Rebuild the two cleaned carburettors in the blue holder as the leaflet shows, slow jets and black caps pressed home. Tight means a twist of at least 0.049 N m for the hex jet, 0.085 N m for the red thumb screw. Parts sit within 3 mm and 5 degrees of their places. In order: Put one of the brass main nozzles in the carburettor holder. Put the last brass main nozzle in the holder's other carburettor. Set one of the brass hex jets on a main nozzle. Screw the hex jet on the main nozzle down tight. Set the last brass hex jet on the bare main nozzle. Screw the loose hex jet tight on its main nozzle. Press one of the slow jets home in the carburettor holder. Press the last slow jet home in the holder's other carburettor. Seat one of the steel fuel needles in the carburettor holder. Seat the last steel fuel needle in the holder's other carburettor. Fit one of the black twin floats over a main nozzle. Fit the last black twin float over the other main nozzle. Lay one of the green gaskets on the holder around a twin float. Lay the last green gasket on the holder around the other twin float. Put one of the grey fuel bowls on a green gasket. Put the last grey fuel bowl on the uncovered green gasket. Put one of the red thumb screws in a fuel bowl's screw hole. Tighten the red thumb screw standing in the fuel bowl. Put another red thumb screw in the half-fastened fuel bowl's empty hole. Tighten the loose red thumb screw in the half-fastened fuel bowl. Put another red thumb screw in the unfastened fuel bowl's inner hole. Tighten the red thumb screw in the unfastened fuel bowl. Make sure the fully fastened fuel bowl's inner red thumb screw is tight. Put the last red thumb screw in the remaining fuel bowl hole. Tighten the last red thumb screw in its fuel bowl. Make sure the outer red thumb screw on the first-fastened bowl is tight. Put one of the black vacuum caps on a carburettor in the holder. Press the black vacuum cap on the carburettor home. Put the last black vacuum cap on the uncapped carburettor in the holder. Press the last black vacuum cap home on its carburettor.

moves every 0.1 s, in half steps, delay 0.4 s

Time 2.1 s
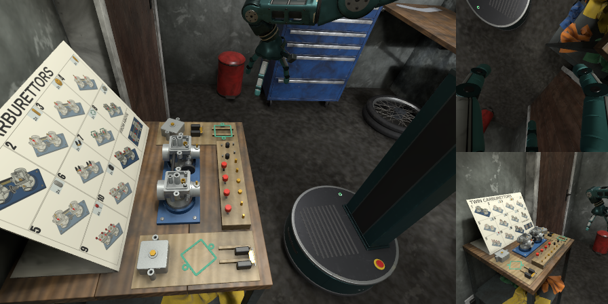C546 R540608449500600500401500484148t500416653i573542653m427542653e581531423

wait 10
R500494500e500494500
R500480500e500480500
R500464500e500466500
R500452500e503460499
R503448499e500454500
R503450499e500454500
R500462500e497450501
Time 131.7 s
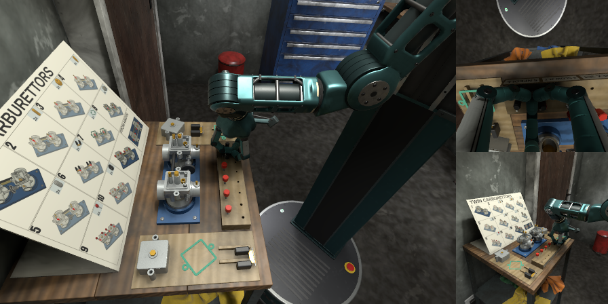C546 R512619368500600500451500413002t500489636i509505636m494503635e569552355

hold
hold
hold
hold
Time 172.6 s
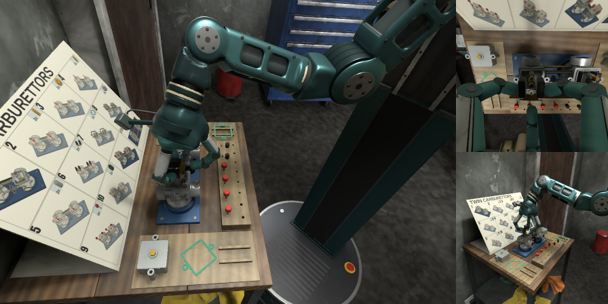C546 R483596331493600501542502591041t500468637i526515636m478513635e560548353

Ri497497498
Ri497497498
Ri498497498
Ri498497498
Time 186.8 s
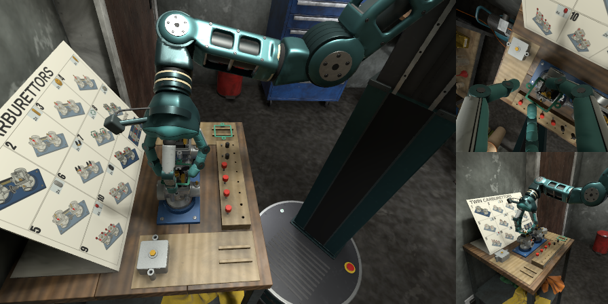C546 R481589324501596472494528596052t500467652i531518653m469518652e546540357

hold
hold
hold
hold
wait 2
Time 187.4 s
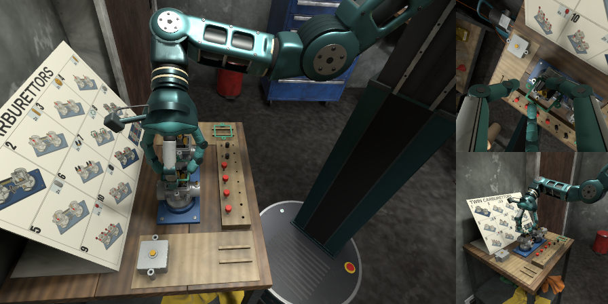C546 R481589325502596472491528596052t500467652i531518653m469518652e544539357

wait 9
R501518503
R500534504
R500540504
R499532502
R500518500
hold
R501500498
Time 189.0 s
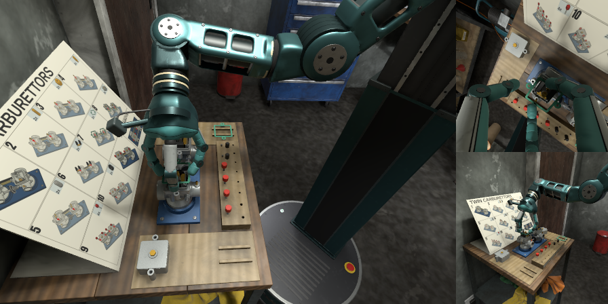C546 R481594325502596472492528596052t500467652i531518653m469518652e544539357

hold
hold
hold
hold
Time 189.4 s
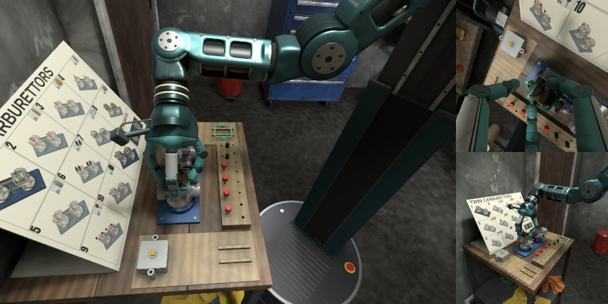C546 R481597325502596472491528596052t500467652i531518653m469518652e544538357

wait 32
R500500500503498499500
R500502500503498497500
R500506500503498497500
R500510500
R500508500499500502500
R500504500497500503500
R500502500497500503500
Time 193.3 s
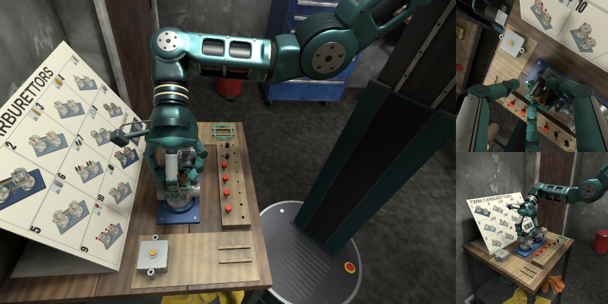C546 R481597325503596474491526596052t500467652i531518653m469518652e543538357

R502500501497500501500
hold
R500500500
hold
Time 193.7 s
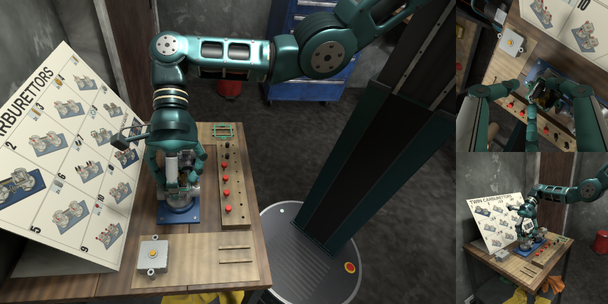C546 R481599325502596473490527596052t500467652i531518653m469518652e543538357

hold
hold
Rt500499500i497498499m503499499
Rt500496500i501500499m499501499
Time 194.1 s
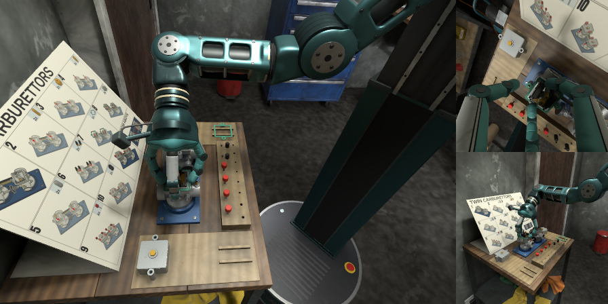C546 R481599325502596472490528596051t500467652i530517653m470517652e543538357

Rt500492501i505503500m495503500
Rt500492501i506504500m493504501
hold
Rm497502500
hold
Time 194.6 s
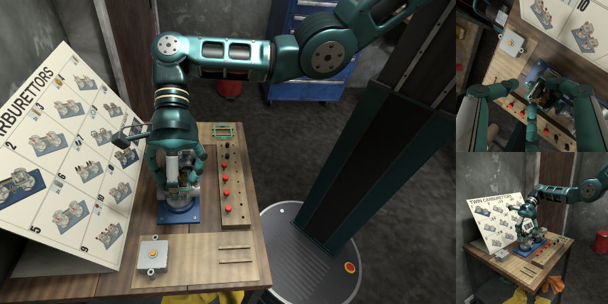C546 R481599325502596472490528596056t500463652i531518652m469518652e543538357

hold
R500494500
R500484500
R500470500
R502456501
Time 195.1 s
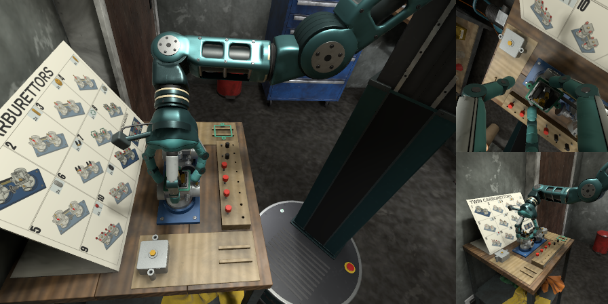C546 R481599325502596472490528596067t500458653i536521652m463521652e543538357

R505454509501502498500
R513462527504506495500
R522480548507510492500
R530496566509512488500
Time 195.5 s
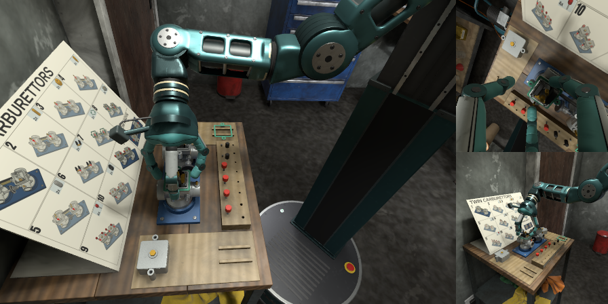C546 R481593325502596472490528596067t500458653i536521652m463521652e544539357

R538516584512516487500
R543530601515520484500
R551542611516522483500
R552546613517522483500
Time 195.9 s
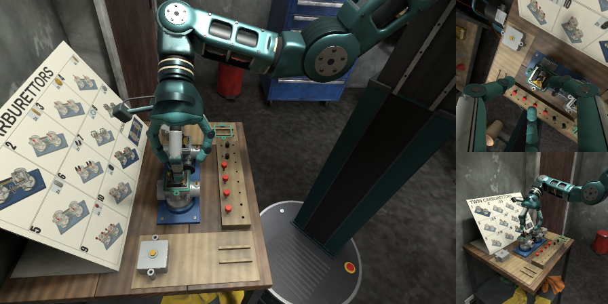C546 R485588334505597476497524597067t500458653i536521652m463521652e547541360

R552546613519524484500
R552546613519524484500
R550544613519522486500
R550546613520522487500
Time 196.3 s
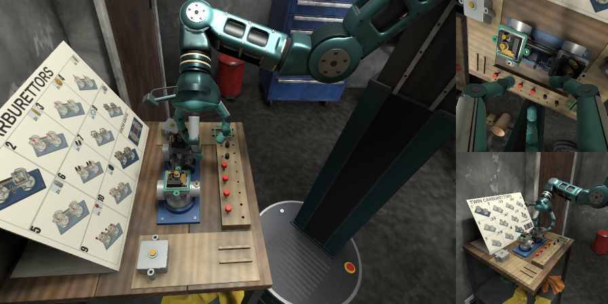C546 R495596356513598485514513598067t500458653i536521652m463521652e554545367

R545540602520520488500
R539534585517516490500
R529526563514512493500
R520518547510508496500
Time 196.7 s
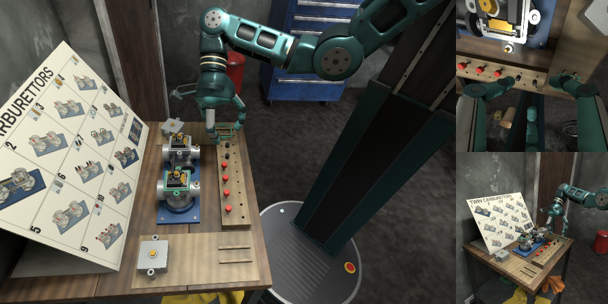C546 R506605379521598495531499595067t500458653i536521652m463521652e559546373

R512510529508506497500
hold
hold
hold
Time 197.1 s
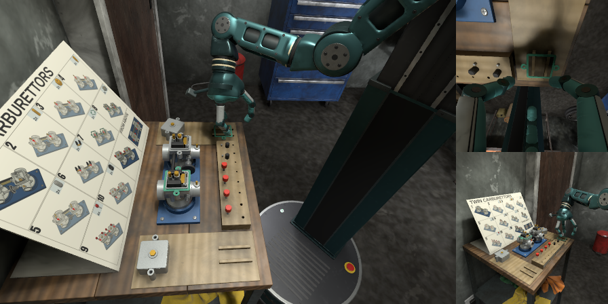C546 R512611394527596501539488591067t500458653i536521652m463521652e561546377

hold
hold
R500500500
hold
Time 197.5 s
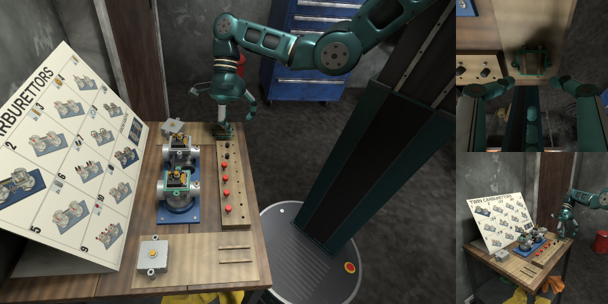C546 R513611395527596503540486590067t500458653i536521652m463521652e561546377

hold
R500514500
R500528500
R502534501
R502528501
R500516500
R501506498
hold
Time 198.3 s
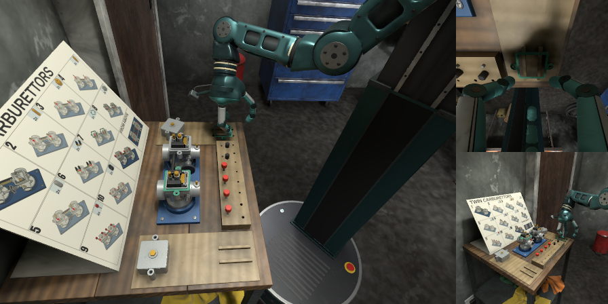C546 R513615395528596503540486590067t500458653i536521652m463521652e561546377

hold
Rt500503500i498499500m502499500
R500500500t500505500i493496500m507496500
Rt500505500i492495500m509495500
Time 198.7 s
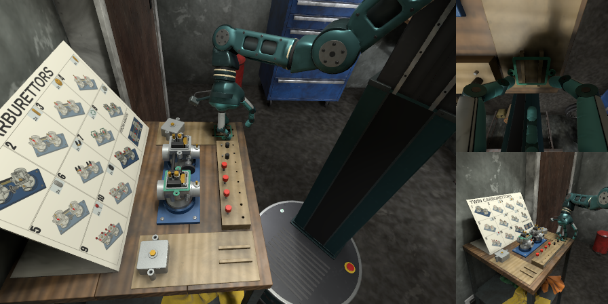C546 R513618395527596503540486590067t500458653i536521652m463521652e560546377

Rt500505500i496498500m504498500
Rt500505500i497498500m504498500
Rt500503499i497498499m503498499
R500496500t500505498i493496498m506496498
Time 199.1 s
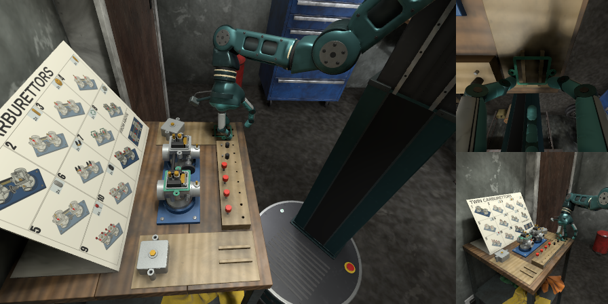C546 R513618395527596503540486590056t500462653i531518652m469518652e560546377

R500478500
R500456500
R500432500
R499414497499500502500
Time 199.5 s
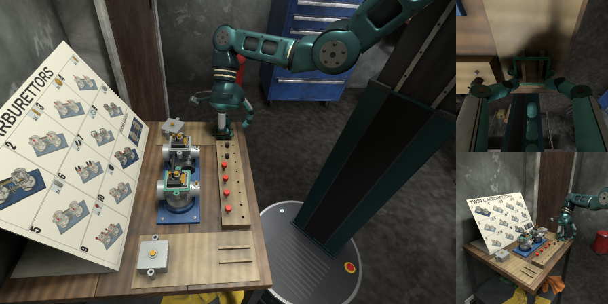C546 R513618395527596503540486590048t500466652i528516652m473515651e560546377

R488410482503500510500
R473416461506500517500
R456436437503500510500
R441454421498500495500
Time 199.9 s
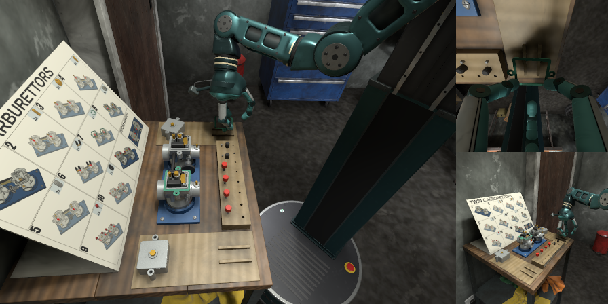C546 R513605395526596503540486590045t500466652i528516652m476514650e562547377

R425476403494500487500
R415490395496500488500
R423498402497500492500
R439500422
